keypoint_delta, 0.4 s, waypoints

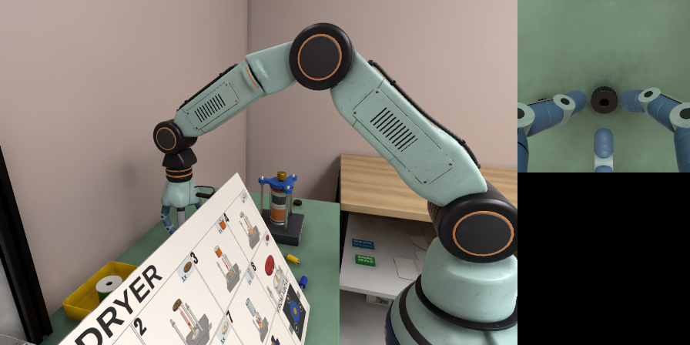R -176 406 646, 1 100 0, -75 1 -66, 35, tips 0 -26 147, 22 12 147, -22 13 146. Base. Camera 448, 1 35 94, 100 -3 0

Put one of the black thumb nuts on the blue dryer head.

R500524500500501500499501501i500500500m500500500 B500500500
